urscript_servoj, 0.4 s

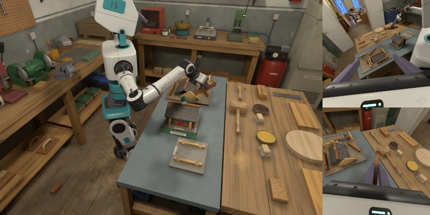R joints 103 88 -81 108 -80 65 -3, 514 -394 275, 66 30 -69, 41 -91 0, 15. L joints 41 86 43 118 -43 98 7, 243 277 485, 60 -62 -51, -77 -63 -12, 128. Torso joints 390. Base. Camera -18 -1349 881, 21 78 -59, 97 -25 1
servoj([1.8055, 1.5443, -1.4136, 1.8799, -1.3897, 1.1367, -0.0592]) # right
rq_move(225) # right
servoj([0.7217, 1.5058, 0.7448, 2.0678, -0.7480, 1.7087, 0.1145]) # left
rq_move(0) # left
set_torso([0.390])
set_base([0.000, 0.000, 0.0000])

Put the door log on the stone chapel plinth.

servoj([1.8062, 1.5427, -1.4130, 1.8803, -1.3911, 1.1388, -0.0569]) # right
rq_move(255) # right
servoj([0.7229, 1.5033, 0.7468, 2.0681, -0.7495, 1.7111, 0.1162]) # left
set_base([0.000, 0.000, -0.1578])
